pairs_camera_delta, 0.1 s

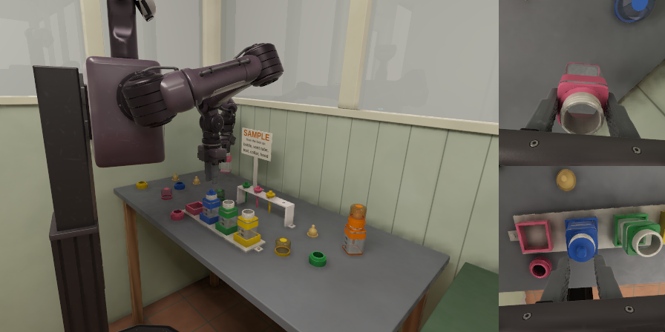R -139 49 1083, -4 96 27, 69 22 -69, 28. L -123 -42 1576, -3 96 27, 20 -26 94, 51. Base. Camera 518, 4 -96 -27

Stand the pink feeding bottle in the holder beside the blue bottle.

R: position x=+1 y=-18 z=-5 rotation rx=+0.1 ry=+0.0 rz=+0.1 | L: position x=+1 y=-50 z=-16 rotation rx=-0.1 ry=+0.0 rz=+0.1 grip=-6 | base forward=+0 left=+0 turn_left=+0.0
